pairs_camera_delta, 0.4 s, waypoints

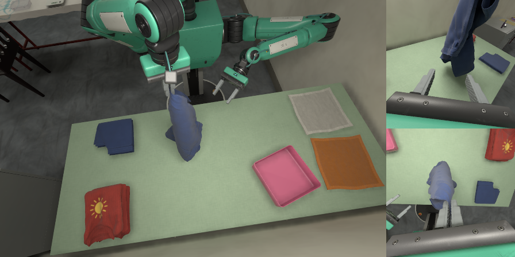R -70 -111 507, -4 47 88, -92 34 -22, 4. L 129 -143 775, -56 81 15, -77 -58 28, 64. Base. Camera 947, -6 -40 -91

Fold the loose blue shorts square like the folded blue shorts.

R: position x=-4 y=+0 z=-3 rotation rx=+2.5 ry=+3.3 rz=+4.6 grip=+2 | L: position x=-21 y=-10 z=+0 rotation rx=-4.8 ry=-0.9 rz=+3.7 | base forward=+0 left=+0 turn_left=+0.0
